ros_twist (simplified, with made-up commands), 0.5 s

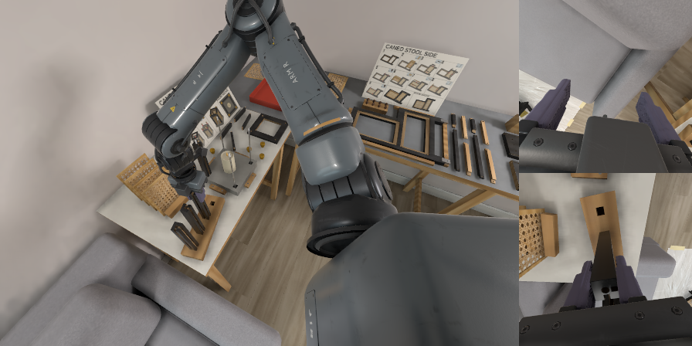R 396 -387 198, 0 0 -100, -99 16 0, 30. L 634 97 176, 0 0 -100, 0 -100 0, 94. Base. Head -86 55. Camera 165 -72 794, 4 -58 -82, -100 -7 0

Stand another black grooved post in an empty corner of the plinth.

right_twist: {linear: {x: -0.003, y: -0.052, z: 0.122}, angular: {x: 0.00, y: 0.01, z: -0.04}}
right_gripper: {position: 0.000}
left_twist: {linear: {x: 0.000, y: 0.000, z: 0.000}, angular: {x: 0.00, y: 0.00, z: 0.00}}
left_gripper: {position: 0.094}
cmd_vel: {linear: {x: 0.000, y: 0.000}, angular: {z: 0.000}}
head: {pan: 0.00, tilt: 0.00}
